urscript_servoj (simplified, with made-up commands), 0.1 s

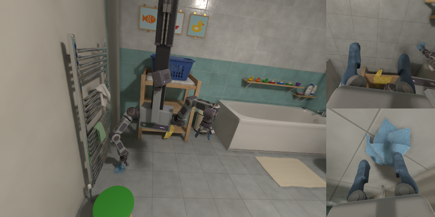R joints 44 29 33 79 19 29 86, 94 -298 84, -11 -18 -98, 87 -50 0, 44. L joints 162 8 -41 72 -77 -84 36, 353 369 769, 0 0 -100, 0 -100 0, 72. Torso joints 25. Base. Camera 1164 125 1303, -91 -6 -41, -11 99 12
right: servoj([0.7684, 0.5047, 0.5828, 1.3704, 0.3400, 0.5035, 1.5043])
right: rq_move(99)
left: servoj([2.8198, 0.1396, -0.7102, 1.2624, -1.3396, -1.4615, 0.6233])
left: rq_move(0)
set_torso([0.025])
set_base([0.000, 0.000, 0.0000])

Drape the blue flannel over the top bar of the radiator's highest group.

right: servoj([0.7570, 0.5221, 0.5614, 1.3188, 0.3013, 0.4585, 1.4754])
left: servoj([2.8188, 0.1411, -0.7112, 1.2600, -1.3394, -1.4623, 0.6220])
set_base([0.000, 0.000, 0.0004])
